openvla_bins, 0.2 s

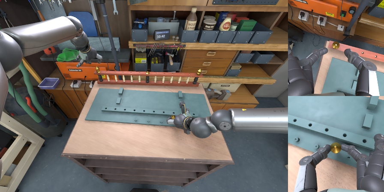R 167 122 696, -21 1 98, 95 -23 20, 20, tips 0 -20 145, 23 91 138, 0 18 146, -23 92 138. L -325 -221 806, -9 21 97, 99 -11 11, 40, tips 0 30 145, 23 -103 129, 0 -28 146, -23 -99 133. Base. Head 3 48. Camera 651, 0 -67 -74

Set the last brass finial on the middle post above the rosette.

115 98 136 128 135 137 12 128 128 128 128 124 131 128 128 128 128 128 128 128 128 128 128 128 128 81 128 128 128 128 128 128 128 128 128 128 128 128 128 128 128 128 128
